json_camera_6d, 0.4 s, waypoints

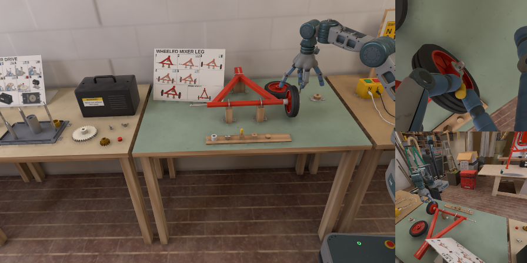R 500 -229 1393, 6 80 59, -2 60 -80, 8, tips 0 -14 157, 96 0 157, 0 14 157, -96 0 156. Base. Camera 875, -6 -80 -60
{"arm": {"position": [0.500, -0.229, 1.393], "rotation": [0.998, -0.036, -0.055, -0.023, 0.595, -0.803], "gripper": 0.008, "thumb": [0.000, -0.014, 0.157], "index": [0.096, 0.000, 0.157], "middle": [0.000, 0.014, 0.157], "ring": [-0.096, 0.000, 0.156]}, "base": [0.000, 0.000, 0.000]}

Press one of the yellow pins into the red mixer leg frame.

{"arm": {"position": [0.499, -0.202, 1.413], "rotation": [0.998, -0.029, -0.059, -0.030, 0.598, -0.801], "gripper": 0.000, "thumb": [0.000, 0.000, 0.150], "index": [0.097, 0.000, 0.156], "middle": [0.000, -0.007, 0.144], "ring": [-0.097, 0.000, 0.156]}, "base": [0.000, 0.000, -0.001]}
